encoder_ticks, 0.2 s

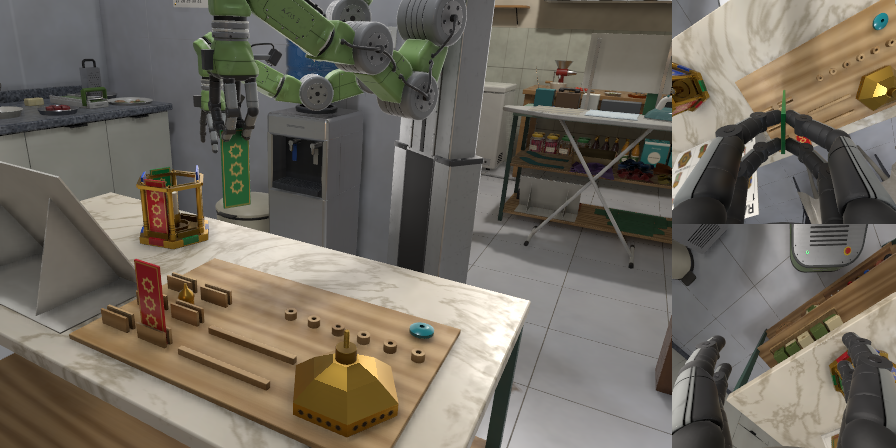R joints 13 -26 87 56 109 161 6, 451 -284 1001, 0 0 -100, 0 100 0, 126, tips 18 -74 147, 18 74 147, -18 74 147, -18 -74 147. L joints 14 20 92 6 105 165 9, 555 311 1145, 0 0 -100, -13 99 0, 0, tips 19 6 147, 18 -8 146, -18 -8 146, -18 7 146. Torso joints 760. Base. Camera 789 1179 1315, -42 -84 -35, -90 44 3
2199,1753,3040,2685,3287,3875,2113,126,18,-74,147,18,74,147,-18,74,147,-18,-74,147,2203,2276,3097,2118,3243,3925,2145,0,19,6,147,18,-8,146,-18,-8,146,-18,7,146,760,0,0,2048

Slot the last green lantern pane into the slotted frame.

2199,1753,3040,2685,3287,3875,2112,126,18,-74,147,18,74,147,-18,74,147,-18,-74,147,2127,2289,3078,2124,3239,3929,2240,0,19,-11,138,18,17,131,-18,12,136,-18,-10,138,760,0,0,2048
